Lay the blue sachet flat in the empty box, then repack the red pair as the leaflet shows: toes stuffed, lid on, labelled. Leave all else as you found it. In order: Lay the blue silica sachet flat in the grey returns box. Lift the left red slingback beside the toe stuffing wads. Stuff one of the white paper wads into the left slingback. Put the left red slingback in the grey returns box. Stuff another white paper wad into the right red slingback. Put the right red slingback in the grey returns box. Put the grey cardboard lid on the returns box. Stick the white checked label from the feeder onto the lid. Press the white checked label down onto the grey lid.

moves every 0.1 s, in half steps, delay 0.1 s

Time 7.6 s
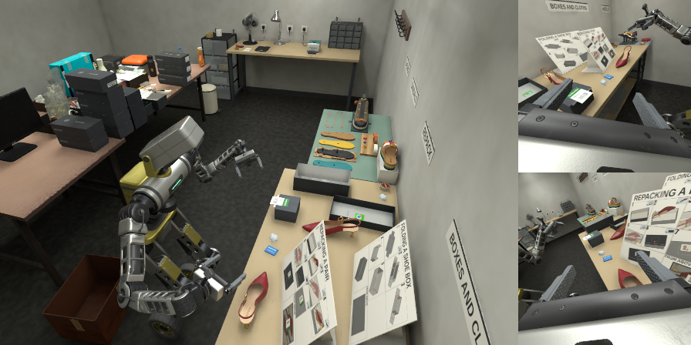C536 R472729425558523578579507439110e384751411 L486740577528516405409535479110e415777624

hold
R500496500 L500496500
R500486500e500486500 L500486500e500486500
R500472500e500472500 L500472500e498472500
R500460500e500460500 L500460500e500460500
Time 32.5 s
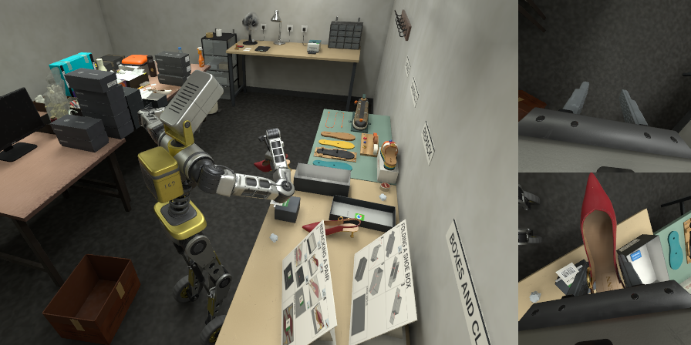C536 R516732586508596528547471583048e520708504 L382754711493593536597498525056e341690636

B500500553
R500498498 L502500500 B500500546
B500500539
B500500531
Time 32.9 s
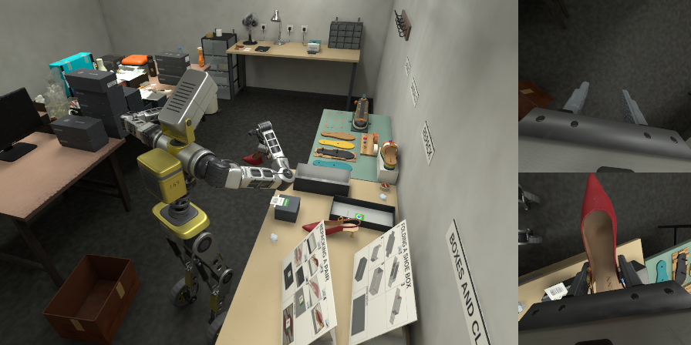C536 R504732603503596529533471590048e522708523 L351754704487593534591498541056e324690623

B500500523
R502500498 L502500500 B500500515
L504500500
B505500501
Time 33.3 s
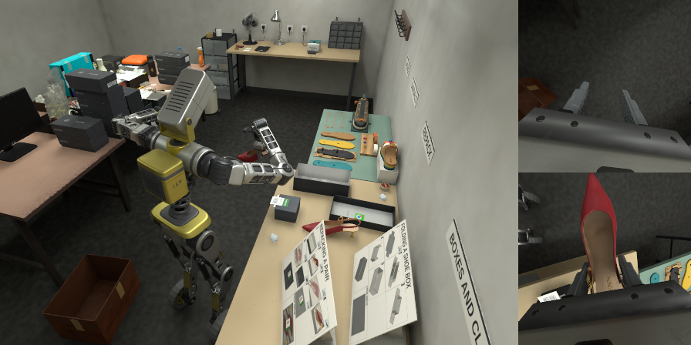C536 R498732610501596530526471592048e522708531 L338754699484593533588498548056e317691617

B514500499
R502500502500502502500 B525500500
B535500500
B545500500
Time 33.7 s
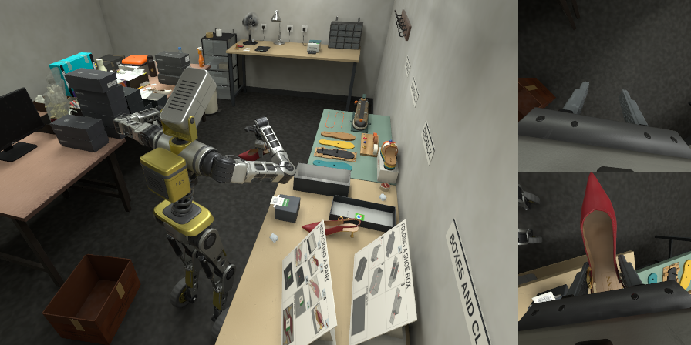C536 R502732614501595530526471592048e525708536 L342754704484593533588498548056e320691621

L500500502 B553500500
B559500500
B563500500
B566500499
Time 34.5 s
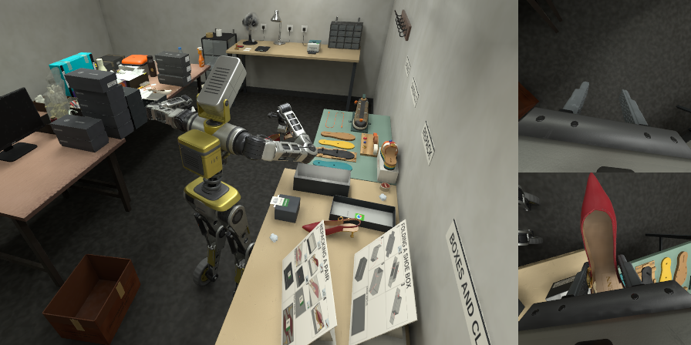C536 R533732655501596530527471592048e556708576 L373754745484593533588498548056e351691662

B553500500
B546500500
B537500500
B527500500
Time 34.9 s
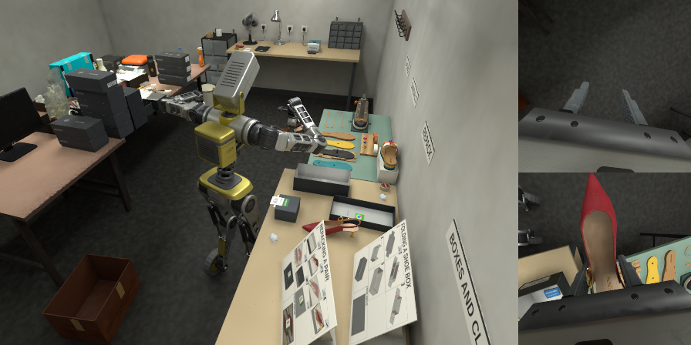C536 R547732674501596529527471592048e570708595 L387754764484593533588498548056e365691681

B516500500
B506500499
B500500497
B499500492
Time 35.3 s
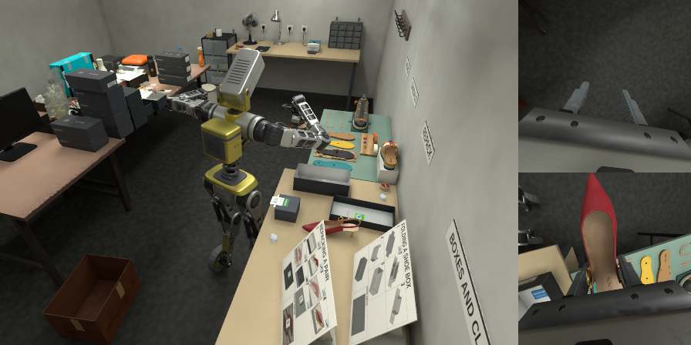C536 R552732680501596529527471592048e575708601 L392754770484593533588498548056e371691687

B500500486
B500500481
B500500476
R500498498 L502498500 B500500470
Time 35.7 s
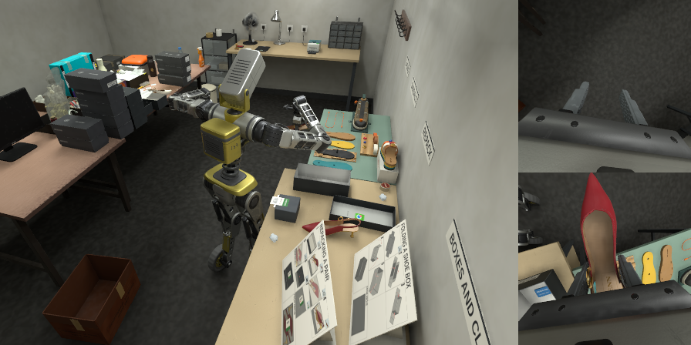C536 R555732676502596530530471591048e575708597 L399754772485593533590498544056e374691690

R500498498500500500500 B501500465
B501500460
B500500456
B500500451
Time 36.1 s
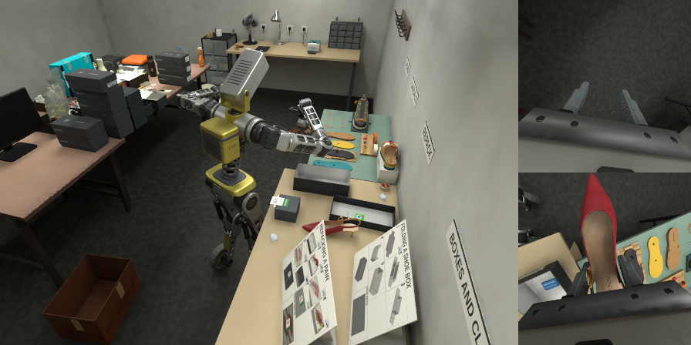C536 R563732666505596529539471587048e575708585 L418754778489593535594498535056e385691699

R500498498 L500500500 B500500447
L502500500 B500500442
R502500500 B500500438
L500500498502502500500 B500500435
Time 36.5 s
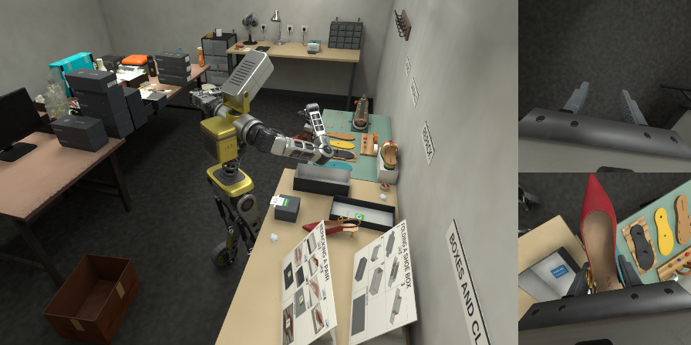C536 R573732649510596528553471580048e572708567 L448754782495593536598498519056e402692710

L500500500 B500500432
L502500500500500500500 B500500428
B500500425
R500498498 B500500422
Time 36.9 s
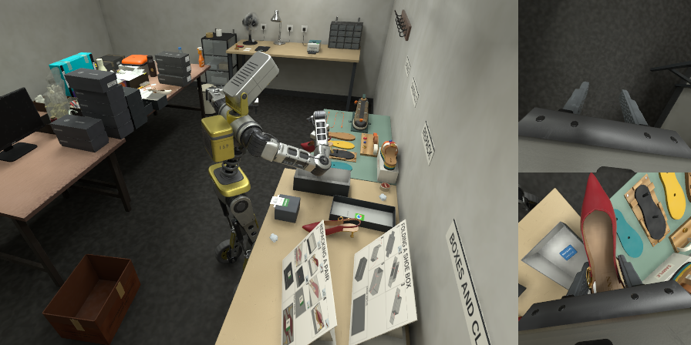C536 R582732624515596525568471567048e564708545 L487754781502593537600498498056e427692720

B500500420
B500500418
B500500417
B500500416
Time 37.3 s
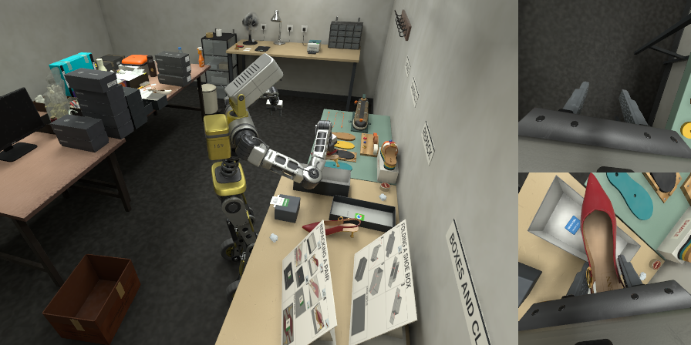C536 R586732594521596521582471549048e550708521 L531754770511593535597498475056e459692724

B500500415
B500500414
B500500414
B500500414
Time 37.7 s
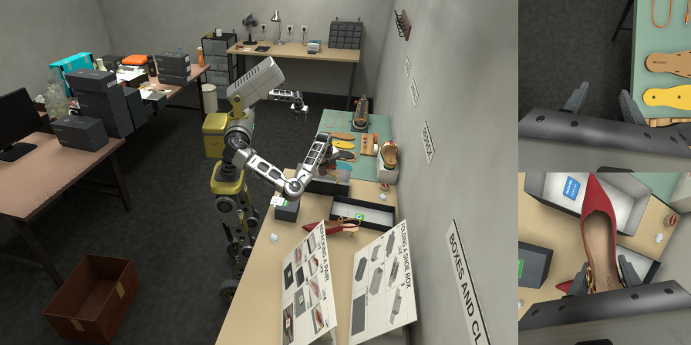C536 R582732562525596515592471526048e528708501 L574754746519593531587498451056e492692720

B500500414
B500500415
B500500416
B500500418
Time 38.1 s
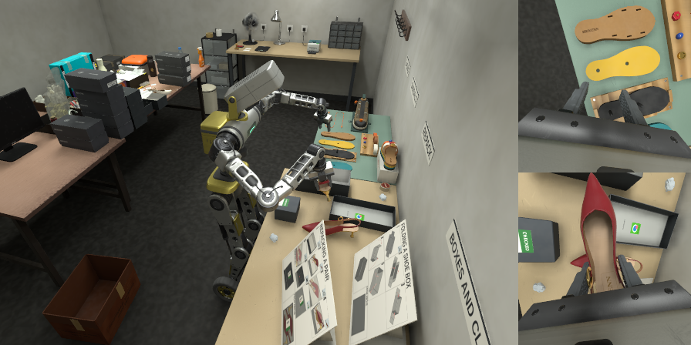C536 R572732536528596509596471505048e502708487 L605754716526593526573498432056e524692708

B500500419
B500500422
B500500424
B500500427
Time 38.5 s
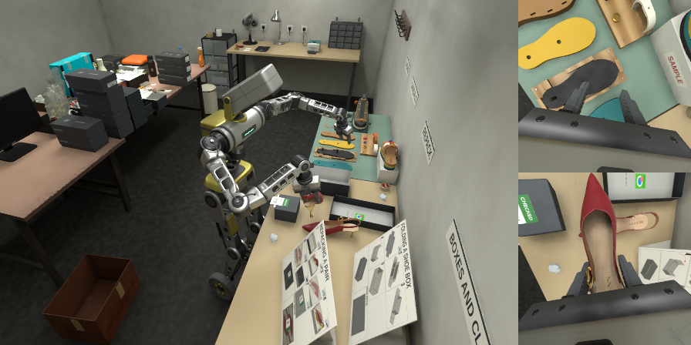C536 R554732510530596502594471481048e475708480 L631754677532593519554498416056e550692689

B500500430
B500500433
B500500437
L500500502 B500500441
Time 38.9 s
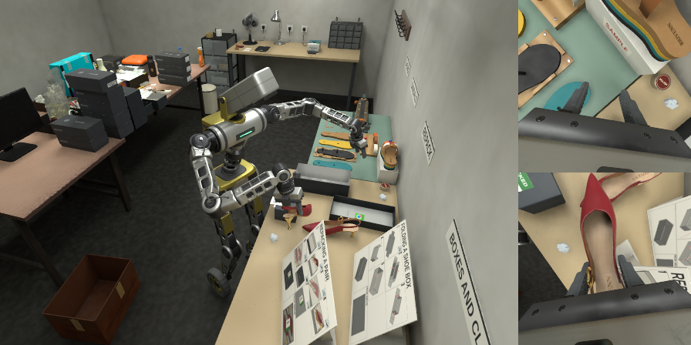C536 R531732490529596495587471459048e450708480 L646754634535593511533498405056e568692668

B500500445
R502498502 B500500449
B500500454
B500500458
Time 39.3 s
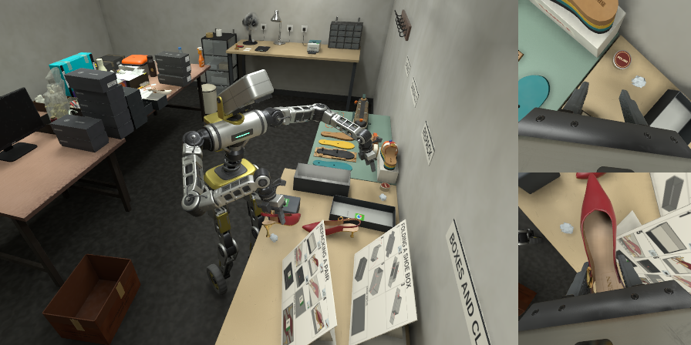C536 R513732480528596490578471445048e431708483 L650754602536593504516498401056e579692649

L500500502 B500500463
B500500468
B500500474
B500500479
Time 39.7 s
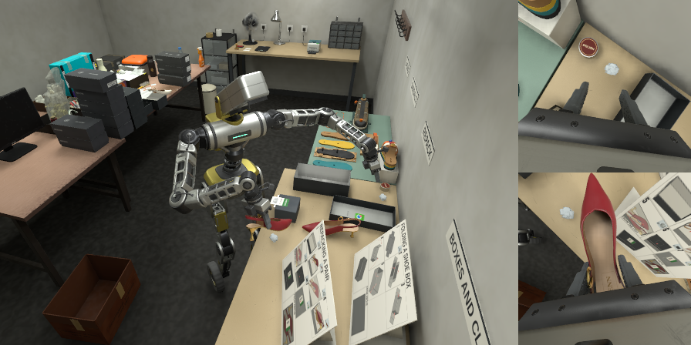C536 R500732475526596487572471436048e419708488 L650754580537593500505498400056e585691636

B500500484
R502500502 L500500502 B500500490
B500500495
hold
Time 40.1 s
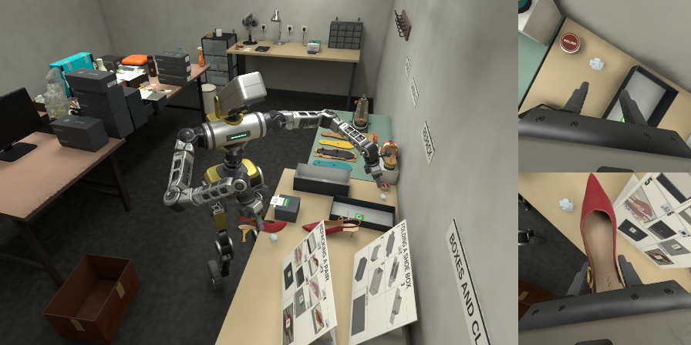C536 R494732473526596485568471433048e414708490 L649754571537593498500498400056e587691629

R500498500
hold
hold
L504518506
L508536514502500500500
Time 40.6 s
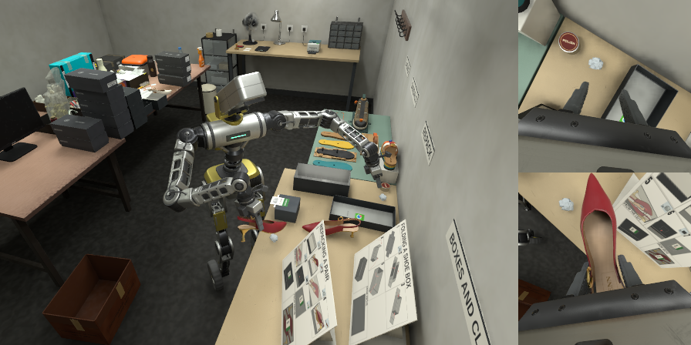C536 R494732473526596485568471433048e414708490 L649754571537593498499498400056e587691629

L522548524
L534548528502502498500
L534540526
L526528520
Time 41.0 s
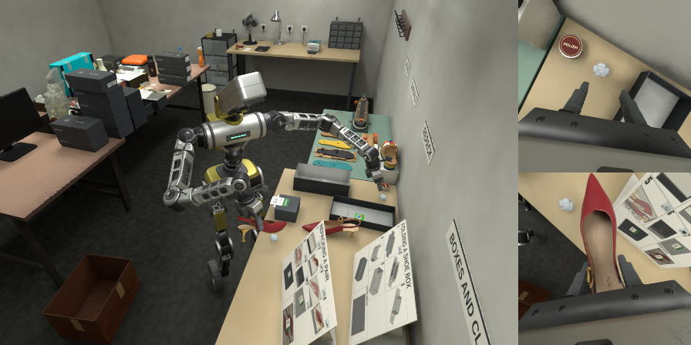C536 R494732473526596485568471433048e414708490 L654765576537593499499500400056e586696628

L518516510
L510508506
hold
hold
